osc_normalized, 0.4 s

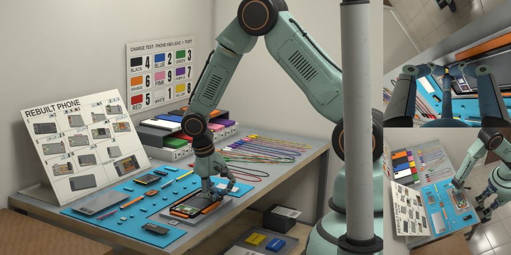R 386 -47 18, -17 -27 -95, 84 46 -28, 8, tips 0 -12 133, 10 6 132, -11 6 133. Base. Camera -320 1192 614, 53 -81 -26, -84 -55 1

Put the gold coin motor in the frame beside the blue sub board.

[0.000, -0.002, 0.013, 0.000, 0.000, 0.000, 0.80, 0.000, -0.013, 0.000, 0.017, 0.009, 0.002, -0.006, 0.004, 0.000, 0.000, 0.000, 0.000]
